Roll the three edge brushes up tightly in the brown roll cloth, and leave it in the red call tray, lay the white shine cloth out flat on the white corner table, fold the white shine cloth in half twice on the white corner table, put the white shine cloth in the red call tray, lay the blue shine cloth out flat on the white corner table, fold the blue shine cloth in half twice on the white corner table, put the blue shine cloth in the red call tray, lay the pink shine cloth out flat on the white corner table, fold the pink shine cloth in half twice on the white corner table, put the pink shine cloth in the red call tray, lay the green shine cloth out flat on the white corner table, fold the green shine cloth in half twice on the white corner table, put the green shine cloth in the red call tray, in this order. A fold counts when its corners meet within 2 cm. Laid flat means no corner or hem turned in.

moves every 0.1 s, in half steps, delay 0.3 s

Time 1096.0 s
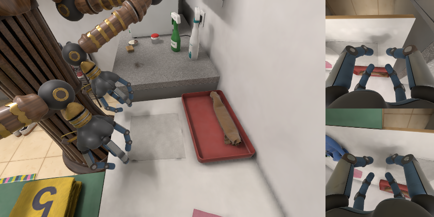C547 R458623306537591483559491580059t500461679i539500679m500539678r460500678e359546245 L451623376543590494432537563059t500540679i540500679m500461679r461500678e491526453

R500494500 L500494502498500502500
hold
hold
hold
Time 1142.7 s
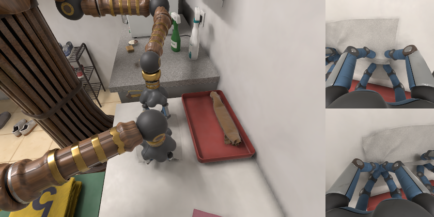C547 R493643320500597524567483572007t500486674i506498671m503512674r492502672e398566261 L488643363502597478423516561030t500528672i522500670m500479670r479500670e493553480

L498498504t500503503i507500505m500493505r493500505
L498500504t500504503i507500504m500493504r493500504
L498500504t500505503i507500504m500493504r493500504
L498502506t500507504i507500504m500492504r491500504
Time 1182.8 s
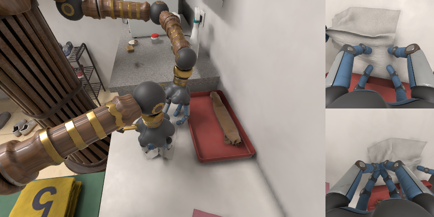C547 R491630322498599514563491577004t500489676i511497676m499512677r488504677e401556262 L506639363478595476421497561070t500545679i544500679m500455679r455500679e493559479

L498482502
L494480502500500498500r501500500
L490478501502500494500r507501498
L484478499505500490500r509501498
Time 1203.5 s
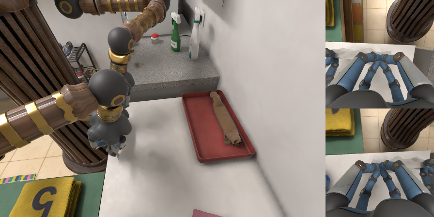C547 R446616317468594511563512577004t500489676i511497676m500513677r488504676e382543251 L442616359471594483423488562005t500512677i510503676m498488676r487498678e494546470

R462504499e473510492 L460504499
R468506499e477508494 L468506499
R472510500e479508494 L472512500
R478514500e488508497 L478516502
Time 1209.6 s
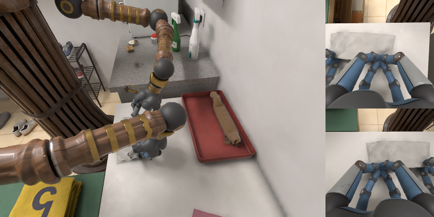C547 R471640320450586509559527576004t500488676i511497676m500513677r489504676e414557271 L467640362452586481427473563005t500512677i510503676m498488676r487498678e491567478

R526500504500500500500 L526500504
R524500504 L527500506500500502500
R524500504500500502500 L527500506
R524500504 L524500504
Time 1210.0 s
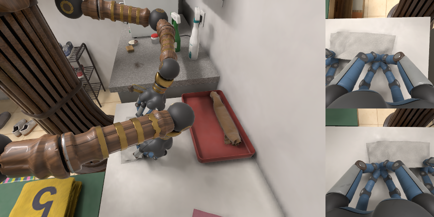C547 R477640321448585509558527576004t500488676i511497676m500513677r489504676e419557276 L472641362451585481428472563005t500512677i510503676m498488676r487498678e491568478

R524500504498500500500 L524502504
R524500504 L524500504
R524500504 L524500504500498502500e501496490
R522500504500500500500 L522500504e501498490
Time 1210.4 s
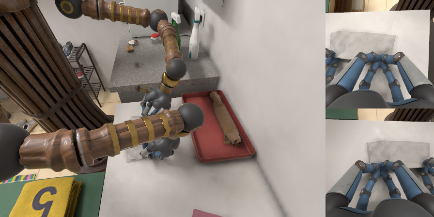C547 R482641321447584509558528576004t500489676i511497676m500513677r489504676e424558281 L478641363450585481428471563005t500512677i510503676m498488676r487498678e491568477

R522500504 L522502504e499504490
R520500504498500500500 L520502502e499504490
R518498503 L520500502
R516498503 L516500503
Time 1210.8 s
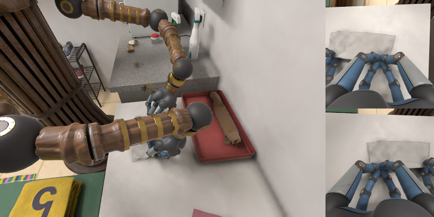C547 R488641322447584509558528576004t500489676i511497676m500513677r489504676e428559286 L484641364449584481428471563005t500512677i510503676m498488676r487498678e491568477

R514498503500500500500 L514500503
R510500503 L510500503
R508500501i477503484r524496484 L508500503i477497484r526503482
R506498502t500509494i485503490m500483489r516496490 L506498502t500490493i485497490m502515490r518503488
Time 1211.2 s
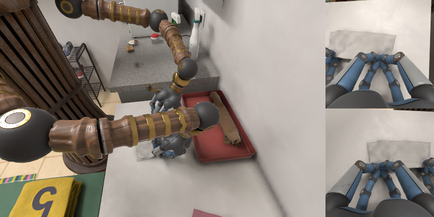C547 R493641323446584509558529576004t500489676i511497676m500513677r489504676e432559290 L488642364449584481428471563005t500512677i510503676m498488676r487497677e491568476

R502498500500500500500t500497499i500503498m500499497r500496498 L502496500t500502498i501497498m502500498r502503496
R500498500t500489502i511503502m500510502r489496502 L500494500t500510502i512497503m502490503r490503501
R500496502t500488503i513503503m500512503r487496503 Lt500511502i514497503m502488503r488503501
R500494502t500490503i513502504m500512503r488498503 L500494502498500500500t500510503i514497504m501488504r488502503
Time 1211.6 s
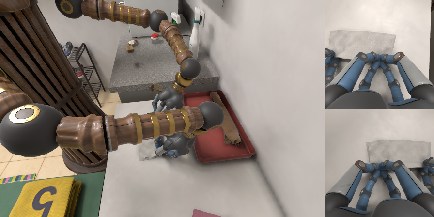C547 R495641323446584509558529576005t500488677i512497676m500513677r488504676e433559292 L491642364449584481428471563006t500513677i511503676m498488676r487497677e491568475

R500494502t500497501i506501502m500505502r495499502 L502494502t500504501i506499502m500495502r495500502
R502496502i501500501m500501500 L502496502i501500500
R504496502i499500500 L504496500t500499500m500501500
R508494499 L508494501
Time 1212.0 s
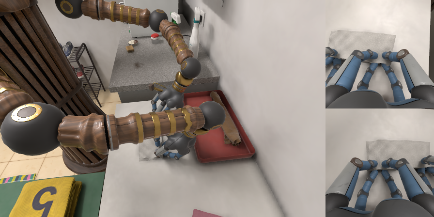C547 R495641323446584509558529576029t500475679i524500679m500524679r477500678e433559293 L491641364449584480428471563029t500525679i525500679m500476679r476501678e491568476

R512492501e518494527 L512492503i499500500
R516490501 L514492505
R520488500 L517490507
R516488501 L517488509
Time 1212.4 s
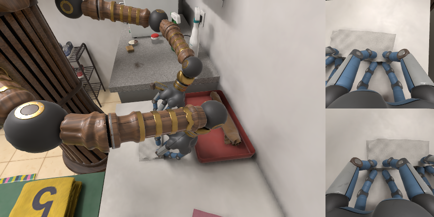C547 R497640323446584509558529576029t500476679i524500679m500524679r476500679e435558295 L493640365449584480428471563029t500524679i525500679m500476679r476500679e491567475

R512486499t500498500i502500500m500502500r498500500 L517488507t500502500i502500500m500498500r498500500
R505482492500500494500t500492500i508500500m500508500r492500500 L513484507502500498500t500508500i508500500m500492500r493500500
R499478488501500488500 L509480509502500496500t500510500i511500500m500489500r490500500e504482498
R494472480502500480500 L507474509501500490500i509500500e505474508
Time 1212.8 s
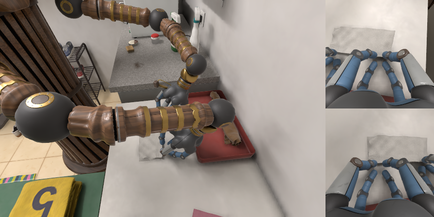C547 R502638323446584509558529576029t500476679i524500679m500524679r476500679e438557300 L497638366449584480428471563029t500524679i524500679m500476679r476500679e491566475

R494466476502500474500r498500500 L505470512501500488500r495500500e505472510
R494462472504500470500 L505470514501500486500
R496462472505500465500 L505470514501500486500
R496464474505500465500e441480435 L503472514501502486500
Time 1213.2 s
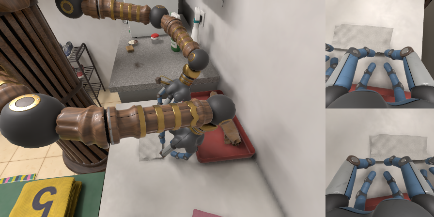C547 R502633319456589509560522577044t500468679i531500679m500532679r468500679e431552288 L500634368454587481426474563048t500534679i534500679m500466679r467500679e492560478

R496468476504502470500e446482446 L503474512501500486500
R496474480504502476500 L503478510501500490500
R495482488503500484500 L503484508501500492500
R498490494501500492500
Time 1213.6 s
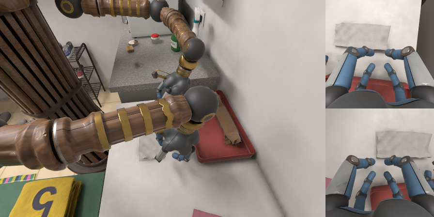C547 R503626313479597512564505577044t500468679i532500679m500532679r468500679e416546272 L501628371463591482424482563050t500534679i535500679m500465679r466500679e493554483

L498498502
hold
L498498502
hold
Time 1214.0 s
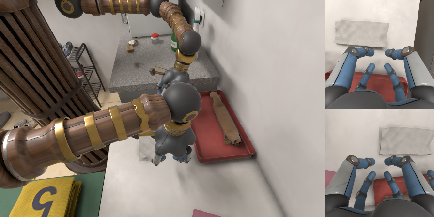C547 R503623311490599513564497577044t500468679i532500679m500532679r468500679e411546268 L502625372468593482423485562050t500534679i535500679m500465679r466500679e493552484

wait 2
R496496500 L498498500
hold
R498498502
hold
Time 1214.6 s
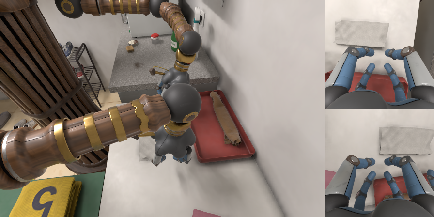C547 R503623311489599513564497577044t500468679i532500679m500532679r468500679e411546267 L502625372468593483423485562050t500534679i535500679m500465679r466500679e493552484

hold
R490498503500500496500 L496498500500506498500t500505500i505500500m500495500r495500500
R480496504500500494500 L494498496498514498500t500508500i508500500m500492500r492500500
R472494502499500492500 L493496493496518496500
R466494503497502490500 L493496491496520496500
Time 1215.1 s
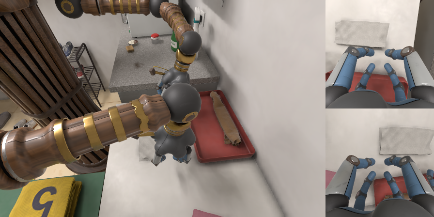C547 R502623311490599513564496577044t500468679i532500679m500532679r468500679e410546267 L502625372468593483424485564052t500535679i536500679m500464679r465500679e493552483

R462496503497502490500e464496477 L493496491496524496500e502498476
R460496505499500490500e460496475 L493498491496528494500e502498474
R458494505499500488500 L493498489496530494500e502498472
R454494506497502488500 L493496487496530494500
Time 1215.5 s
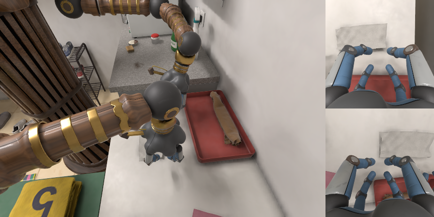C547 R495622311497599511564493576044t500468679i532500679m500532679r468500679e402545261 L501625369467593485435489576065t500542679i543500679m500457679r458500679e493552480

R454494506497502486500 L493494487495532492500
R452496506497500486500 L491496487493534493500
R452496506497500488500 L491498487494534494500
R455496510499502488500e457498483 L491498485496534494500
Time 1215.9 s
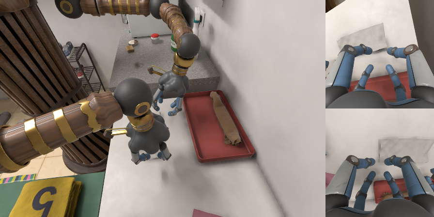C547 R486621312508599509564488576044t500468679i532500679m500532679r468500679e390545255 L499624366469595490455495589066t500542679i543500679m500457679r458500679e493551475

R457496509499502490500e459498485 L491498485496532494500e500496470
R461496509497500490500 L489496487496530494500e500492472
R465496511497500490500 L489496487494530494500
R467498513499500492500 L489500487494528494500
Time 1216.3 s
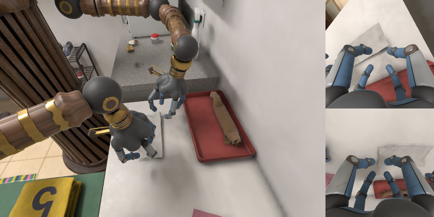C547 R477621313517598507563483576044t500468679i532500679m500532679r468500679e378544250 L498624363471595493479500598066t500542679i543500679m500457679r458500679e494551469

R469500515500500494500 L489500485496526494500
R471502518500502494500 L487500483496526494500
R472502524500500494500 L484502481496528494500
R472504528498500494500 L484506481496528494500e498498470
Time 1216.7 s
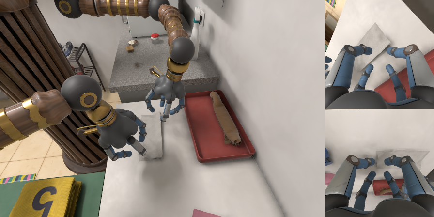C547 R470621315524597506562480576044t500468679i532500679m500532679r468500679e370546248 L496624359473596496501505600066t500542679i543500679m500457679r458500679e493551465

R472506532498500494500 L482508479496528494500
R473508534500500494500e500506502 L480508480494528494500
R473510536500502496500e502508500 L478508478494528494500
R475508538500500496500 L480508478496528494500
